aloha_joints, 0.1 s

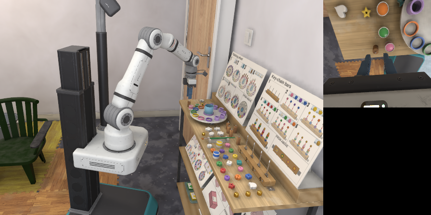R joints -56 23 96 0 59 38, 383 460 77, 0 0 -100, 31 -95 0, 30. Torso joints 290. Base. Camera 473 -1038 655, -16 90 -41, 98 18 2
[-0.974, 0.409, 1.682, -0.008, 1.029, 0.666, 0.27, 0.290, 0.000, 0.000, 0.000]

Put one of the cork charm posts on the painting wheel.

[-0.975, 0.418, 1.683, -0.008, 1.019, 0.667, 0.27, 0.290, 0.000, 0.000, 0.000]
